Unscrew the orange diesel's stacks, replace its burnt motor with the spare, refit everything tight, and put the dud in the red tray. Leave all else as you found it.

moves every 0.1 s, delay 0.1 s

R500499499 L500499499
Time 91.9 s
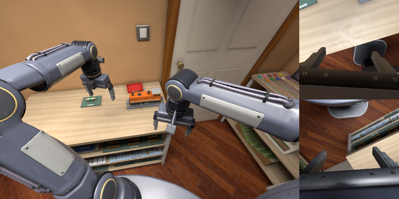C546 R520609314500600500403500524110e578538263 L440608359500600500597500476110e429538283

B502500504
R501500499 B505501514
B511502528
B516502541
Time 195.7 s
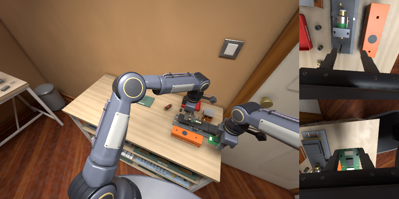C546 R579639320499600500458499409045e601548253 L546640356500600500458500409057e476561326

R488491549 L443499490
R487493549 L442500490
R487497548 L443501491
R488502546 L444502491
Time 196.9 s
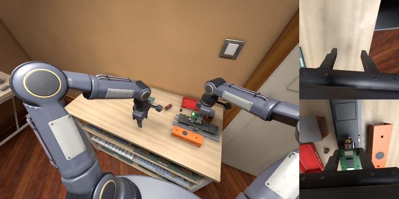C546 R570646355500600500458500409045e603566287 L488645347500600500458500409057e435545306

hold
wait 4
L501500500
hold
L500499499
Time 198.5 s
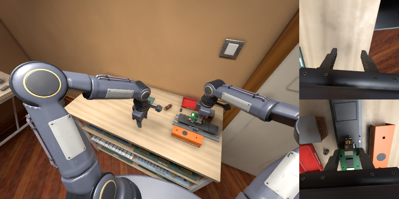C546 R571648355500600500458500409045e604567288 L489645347500600500458500409057e436545306

R499505499
R499505499
R499505499
R500505499
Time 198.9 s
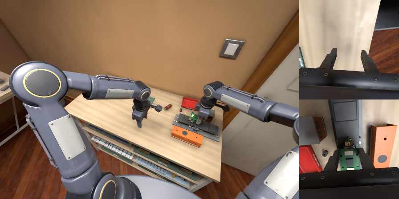C546 R570651355500600500458500409045e604568289 L489645347500600500458500409057e436545306

R500505499
hold
R499501499
hold
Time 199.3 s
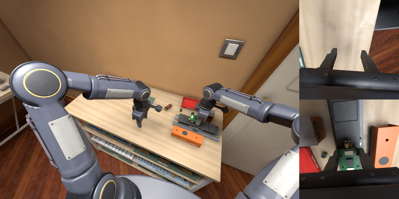C546 R571653355500600500458500409045e604569289 L489645347500600500458500409057e436545306

hold
R499500500500500500512
hold
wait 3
R500499499
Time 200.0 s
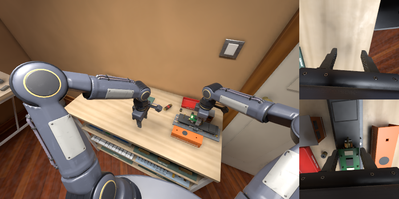C546 R570653356500600500458500409057e604569289 L489645347500600500458500409057e436545306

hold
hold
R500499499
hold
hold
R501499499
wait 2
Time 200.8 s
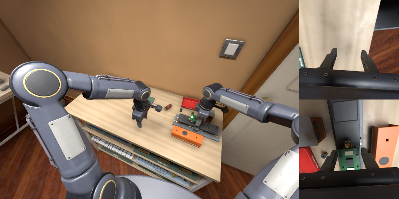C546 R571653355500600500458500409057e604569289 L489645347500600500458500409057e436545306

hold
R499489499500500499510
R499479499
R498474498
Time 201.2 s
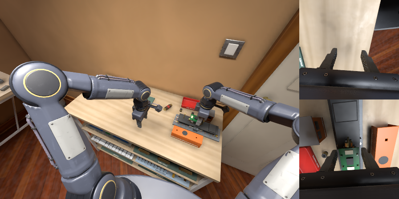C546 R571649355501600500458500409057e603567288 L489645347500600500458500409057e436545306

R496478495
R485485485
R474493475e497490491
R467502469
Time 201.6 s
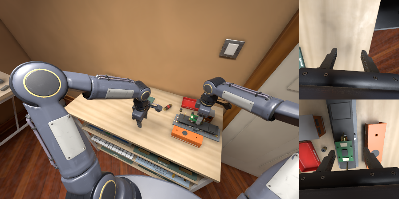C546 R565642350501600500458500409067e602562284 L489645347500600500458500409057e436545306

R466511468
R469520471
R477525478
R487523488
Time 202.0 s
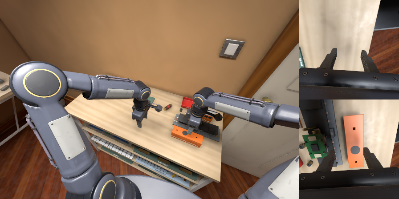C546 R553650339501600500458500409067e599560284 L489644347500600500458500409057e436545306

R494518494500500501500
R498509497
R500503498
hold
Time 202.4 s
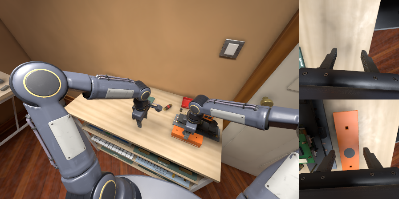C546 R551655337500600500458500409067e599561286 L489644347500600500458500409057e436545306

hold
R500510499
R500521499
R500523499e503513512
R500519500
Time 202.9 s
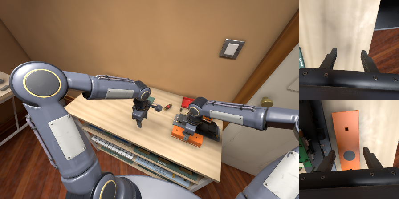C546 R551661337500600500458500409067e600565289 L489644347500600500458500409057e436545306

R500510499
R500503499
hold
R500499500500500500477
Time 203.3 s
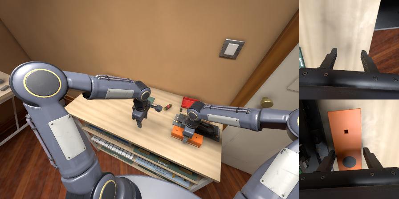C546 R551665337500600500458500409067e600566291 L489645347500600500458500409057e436545306

hold
hold
hold
hold
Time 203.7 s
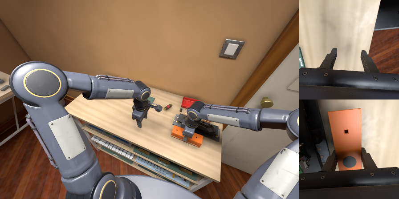C546 R551665337500600500458500409052e600566291 L489645347500600500458500409057e436545306

hold
hold
R500499499500500500490
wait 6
R500486499
R500471500
R503458504
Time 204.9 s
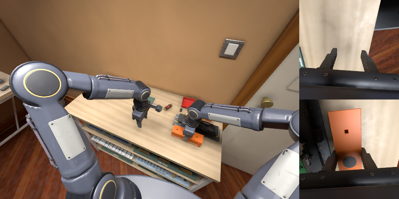C546 R551659337500600500458500409052e600563288 L489645347500600500458500409057e436545306

R506450510
R513450519e500491489
R518456527e501499498
R523471534e501507508
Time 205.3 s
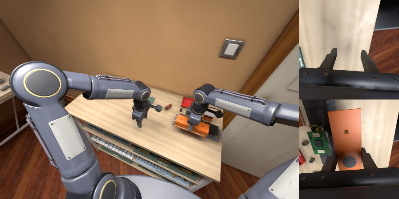C546 R556639345500600500458500409052e600559283 L489645347500600500458500409057e436545306

R524483536e500512514
R519495529
R514502519
R507503509
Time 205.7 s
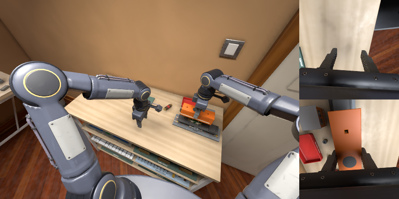C546 R564636357500600499458499409052e599564289 L489644347500600500458500409057e436545306

hold
hold
hold
hold
R499507499
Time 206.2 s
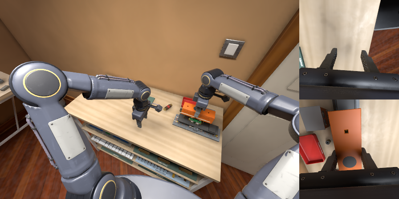C546 R565636358500600500458500409052e599564289 L489644347500600500458500409057e436545306

R499515499
R500521499
R500522499501499500500
R500523499
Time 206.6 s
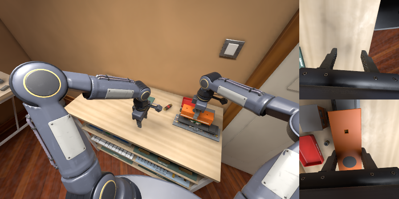C546 R565643358500600500458500409052e600566291 L489644347500600500458500409057e436545306

R500523499
R500518499
R499514499
R499507499
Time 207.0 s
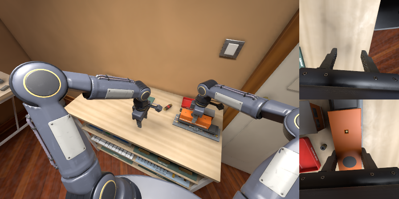C546 R565652358500600500459500409052e601569293 L489644347500600500458500409057e436545306

R500502499
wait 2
R500499499
R500497499
hold
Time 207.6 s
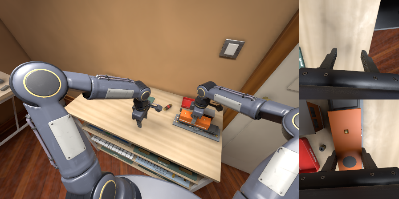C546 R565652358500600500459500409052e601569293 L489645347500600500458500409057e436545306

R500498499
R500501499
R500502499
R500502499
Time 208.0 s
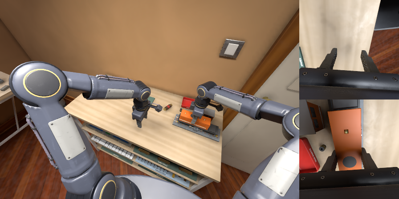C546 R565653358500600500459500409052e601569293 L489644347500600500458500409057e436545306

hold
hold
R500500499500500500515
hold
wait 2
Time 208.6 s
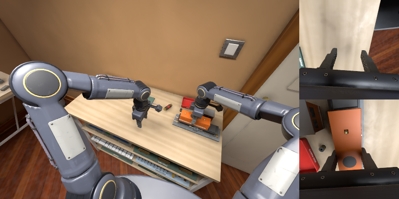C546 R565653358500600500459500409059e601570293 L489644347500600500458500409057e436545306

hold
hold
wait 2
R499487500e500499499
R499474500500500500463e499494496
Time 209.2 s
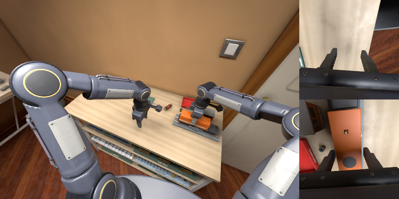C546 R565652358500600500459500409067e601569293 L489644347500600500458500409057e436545306

R498467502500496500500e497492496
R496468507500489500500
R491477523500476500500
R486486538500462500500
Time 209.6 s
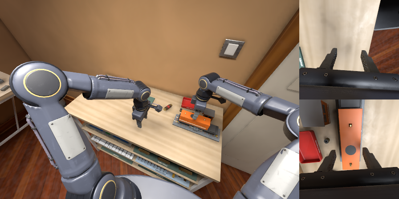C546 R563639363500600500475500403049e598568294 L489645347500600500458500409057e436545307

R483500545500452500500
R484512543500448499500
R486525538501447499500e477538535
R488534531501448500500
